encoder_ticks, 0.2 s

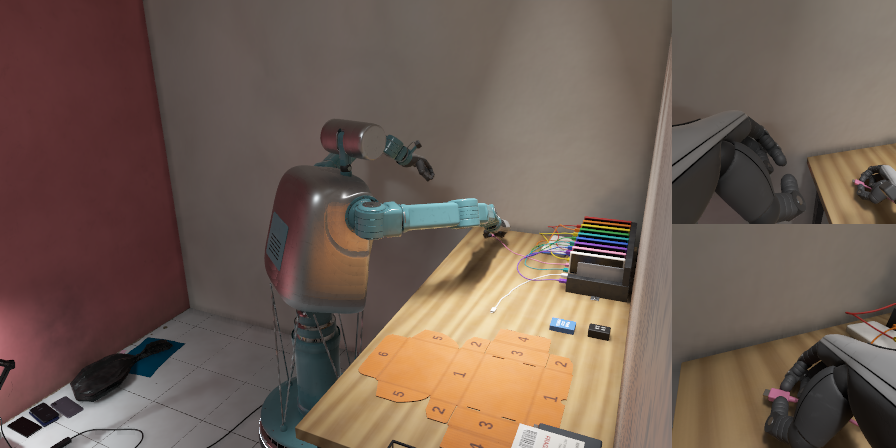R joints 104 8 -113 55 -103 22 -97, 745 30 12, 6 61 -79, 99 -10 0, 1, tips 18 34 106, 19 58 108, 7 44 65. L joints 128 39 -85 130 -116 102 -32, 536 126 248, 47 -39 -79, -64 -76 0, 6, tips 18 -32 107, 18 -62 108, 6 -43 74. Torso joints 154. Base. Camera -481 -1618 804, 32 89 -34, 93 -35 -5
3230,2141,767,2672,872,2293,948,1,18,34,106,19,58,108,7,44,65,3502,2493,1082,3529,727,3212,1685,6,18,-32,107,18,-62,108,6,-43,74,154,0,0,2048

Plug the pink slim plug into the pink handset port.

3275,2189,772,2743,865,2333,991,0,18,38,105,19,55,106,7,45,64,3502,2493,1082,3529,727,3212,1685,5,18,-32,106,18,-62,108,6,-44,75,154,0,0,2048
